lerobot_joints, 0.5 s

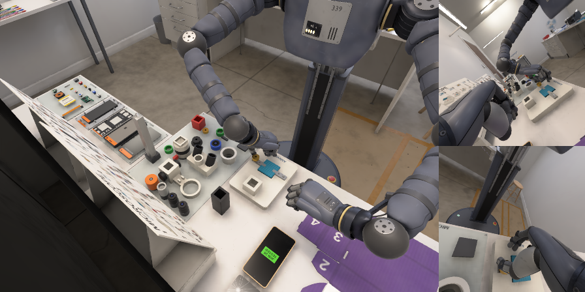R joints 74 19 -102 81 116 -72 -98, 415 -20 44, -2 1 -100, -87 49 2, 31, tips 32 26 123, 23 72 125, 7 72 125, -10 40 66, -22 39 60. L joints 59 36 -61 55 131 -86 -95, 570 165 148, -11 -49 -87, 18 85 -50, 0, tips 21 -44 80, 18 -47 124, 6 -44 74, -10 -40 66, -22 -39 60. Torso joints 742. Base. Camera 942 233 754, -50 -42 -75, -60 80 -5
{"right_j1.pos": 73.6, "right_j2.pos": 19.0, "right_j3.pos": -102.2, "right_j4.pos": 81.2, "right_j5.pos": 116.5, "right_j6.pos": -71.9, "right_j7.pos": -97.9, "right_grip.pos": 32, "right_thumb_x.pos": 32.0, "right_thumb_y.pos": 26.4, "right_thumb_z.pos": 122.8, "right_index_x.pos": 23.4, "right_index_y.pos": 72.1, "right_index_z.pos": 124.8, "right_middle_x.pos": 6.8, "right_middle_y.pos": 72.0, "right_middle_z.pos": 125.1, "right_ring_x.pos": -10.0, "right_ring_y.pos": 40.0, "right_ring_z.pos": 65.8, "right_little_x.pos": -21.6, "right_little_y.pos": 38.6, "right_little_z.pos": 59.7, "left_j1.pos": 59.5, "left_j2.pos": 35.9, "left_j3.pos": -60.5, "left_j4.pos": 54.9, "left_j5.pos": 131.5, "left_j6.pos": -85.9, "left_j7.pos": -94.9, "left_grip.pos": 0, "left_thumb_x.pos": 21.2, "left_thumb_y.pos": -43.9, "left_thumb_z.pos": 80.4, "left_index_x.pos": 17.6, "left_index_y.pos": -46.8, "left_index_z.pos": 124.2, "left_middle_x.pos": 5.9, "left_middle_y.pos": -43.7, "left_middle_z.pos": 74.3, "left_ring_x.pos": -9.7, "left_ring_y.pos": -40.2, "left_ring_z.pos": 66.0, "left_little_x.pos": -22.4, "left_little_y.pos": -38.9, "left_little_z.pos": 59.9, "t1.pos": 742.2, "forward.pos": 0.0, "left.pos": 0.0, "turn_left.pos": 0.0}

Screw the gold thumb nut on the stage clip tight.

{"right_j1.pos": 73.6, "right_j2.pos": 20.7, "right_j3.pos": -101.7, "right_j4.pos": 81.6, "right_j5.pos": 115.9, "right_j6.pos": -72.6, "right_j7.pos": -99.5, "right_grip.pos": 34, "right_thumb_x.pos": -3.3, "right_thumb_y.pos": 23.6, "right_thumb_z.pos": 121.1, "right_index_x.pos": 23.3, "right_index_y.pos": 72.0, "right_index_z.pos": 124.7, "right_middle_x.pos": 6.7, "right_middle_y.pos": 72.1, "right_middle_z.pos": 125.1, "right_ring_x.pos": -10.0, "right_ring_y.pos": 40.0, "right_ring_z.pos": 65.7, "right_little_x.pos": -21.4, "right_little_y.pos": 38.6, "right_little_z.pos": 59.8, "left_j1.pos": 59.6, "left_j2.pos": 35.6, "left_j3.pos": -60.5, "left_j4.pos": 53.8, "left_j5.pos": 131.6, "left_j6.pos": -86.5, "left_j7.pos": -95.3, "left_grip.pos": 0, "left_thumb_x.pos": 21.7, "left_thumb_y.pos": -44.6, "left_thumb_z.pos": 81.1, "left_index_x.pos": 17.4, "left_index_y.pos": -48.1, "left_index_z.pos": 125.0, "left_middle_x.pos": 5.9, "left_middle_y.pos": -43.4, "left_middle_z.pos": 74.2, "left_ring_x.pos": -9.8, "left_ring_y.pos": -40.3, "left_ring_z.pos": 66.2, "left_little_x.pos": -22.2, "left_little_y.pos": -39.0, "left_little_z.pos": 60.5, "t1.pos": 742.1, "forward.pos": 0.0, "left.pos": 0.0, "turn_left.pos": 0.1}
